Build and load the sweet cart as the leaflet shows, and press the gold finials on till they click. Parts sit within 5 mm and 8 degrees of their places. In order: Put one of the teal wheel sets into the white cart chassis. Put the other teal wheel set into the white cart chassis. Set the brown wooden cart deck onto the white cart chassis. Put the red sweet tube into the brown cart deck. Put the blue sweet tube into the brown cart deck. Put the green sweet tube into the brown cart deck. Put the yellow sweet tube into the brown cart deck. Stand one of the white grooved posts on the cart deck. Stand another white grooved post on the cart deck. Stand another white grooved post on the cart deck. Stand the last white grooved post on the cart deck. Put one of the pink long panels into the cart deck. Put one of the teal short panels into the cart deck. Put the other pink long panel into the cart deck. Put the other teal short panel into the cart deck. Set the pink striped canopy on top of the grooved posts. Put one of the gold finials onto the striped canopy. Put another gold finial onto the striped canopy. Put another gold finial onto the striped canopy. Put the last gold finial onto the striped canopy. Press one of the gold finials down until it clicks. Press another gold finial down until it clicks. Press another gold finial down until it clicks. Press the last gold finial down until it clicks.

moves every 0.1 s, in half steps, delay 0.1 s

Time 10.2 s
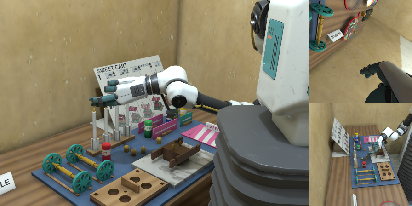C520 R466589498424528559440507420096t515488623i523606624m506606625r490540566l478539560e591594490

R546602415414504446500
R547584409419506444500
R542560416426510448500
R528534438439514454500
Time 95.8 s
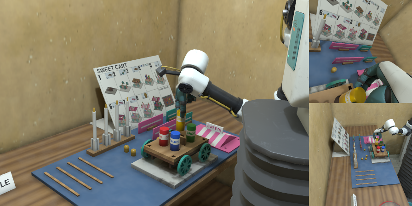C520 R527607523500600500492500600025t515526624i524566625m506566625r490543556l478541551e597595480

hold
R497496495
R495498495
hold
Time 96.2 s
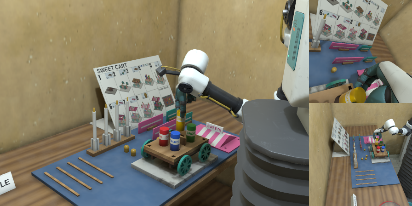C520 R526606522500600500492500600025t515526624i524566625m506566625r490543556l478541551e597595479

R498500498
hold
hold
hold
R498514498500500498500
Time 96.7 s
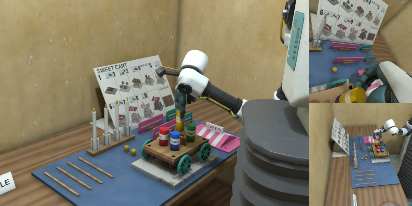C520 R526607522500600500492500600025t515526624i524566625m506566625r490543556l478541551e597595479

R498530498501500496500
R498536498
R498530498
R500524498
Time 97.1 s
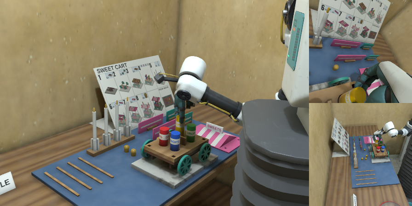C520 R526612522502600500492500600025t515526624i524566625m506566625r490543556l478541551e598595477

R500520498
hold
R498502498
hold
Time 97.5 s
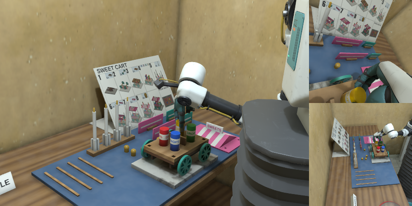C520 R526616522502600500492500600025t515526624i523566625m506566625r490543556l478541551e599595476

hold
hold
hold
R500498500
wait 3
Rt500506499i500497500m500497499
Rt500500499i500499500m500499500
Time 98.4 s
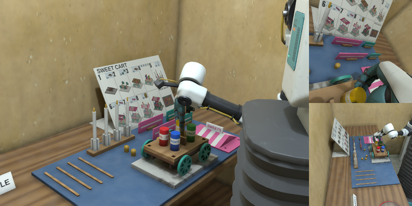C520 R526616522502600500492500600025t515526624i524566625m506566625r490543556l478541551e600595476

Rt500498500i500502500m500502500
Rt500496500i500504500m500504500
Rt500494500i500508500m500509500r500499502l500499501
Rt500494500i500507500r500497503l501498505
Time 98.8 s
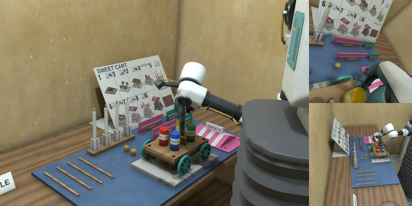C520 R526616523502600500492500600032t515522624i524569625m506569625r490543556l478541551e600595476

R498498498t500497500r500498506l500499504
Rm500501500r500499504l500499503
R498492498l501499504
R498480498r500500502l501499504
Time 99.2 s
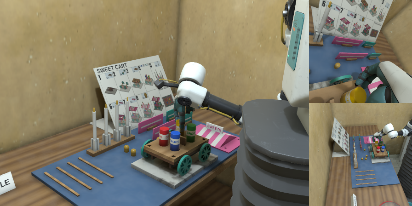C520 R526616523502600500492500600042t515518624i524575625m506576625r490540561l478539555e600595476

R500470498r500500502
R500466498r500500502
R498470500502498500500t501503500i500499500m500498500r500500503
R495476503502494502500t501507499i500496499m500496499r500500501l500501499
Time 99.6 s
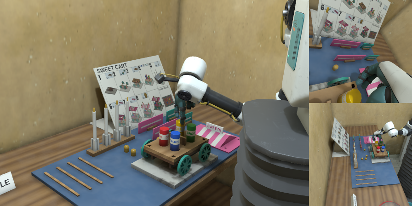C520 R526611523502600500492500600042t515518624i524575625m506575625r490540564l479539559e598595478

R490484508499488504500t500502500i500499500m500499500r500500501l500500501
R485486516499486506500t500498500r500500501
R479488525499484506500t500497501
R476488530499484506500i500501500
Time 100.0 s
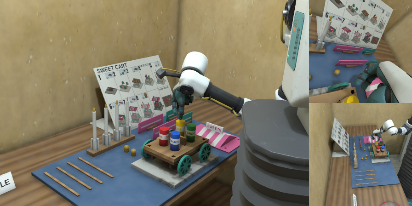C520 R524608525499600500484500599038t515520624i524574625m506574625r490540566l478539560e599594483

R471492533499484506500
R467494537499482508500
R461500546499480508500
R453506554496476509500
